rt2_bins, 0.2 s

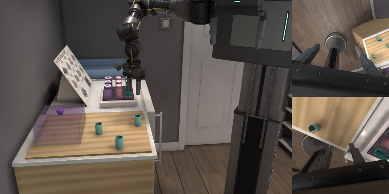R 168 -540 143, 0 -1 -100, -21 -98 0, 49. L 456 -7 480, 0 0 -100, 0 -100 0, 110. Base. Camera 1235 196 622, -79 -49 -37, -53 85 0

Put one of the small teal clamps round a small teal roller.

0 154 152 124 128 128 128 142 128 128 128 128 128 128 0 128 128 128
